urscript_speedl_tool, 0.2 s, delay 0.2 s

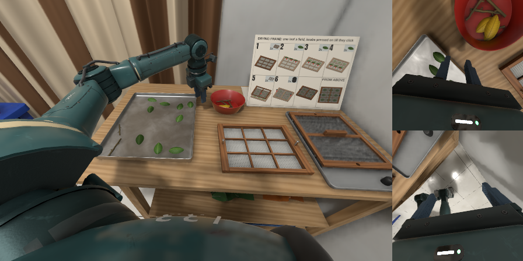R 511 280 58, 0 100 0, 85 0 -53, 110. L 19 338 557, 10 98 19, 53 10 -84, 34. Base. Head 32 44. Camera 409, 0 70 72, 100 0 0

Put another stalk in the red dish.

speedl(in_tool([0.000, 0.000, 0.000, 0.00, 0.00, 0.00]), a=5) # right
rq_move(0) # right
speedl(in_tool([-0.215, -0.076, -0.034, -0.03, -0.15, -1.06]), a=5) # left
rq_move(175) # left
set_base([0.000, 0.000, 0.00])
set_head([0.00, 0.00])
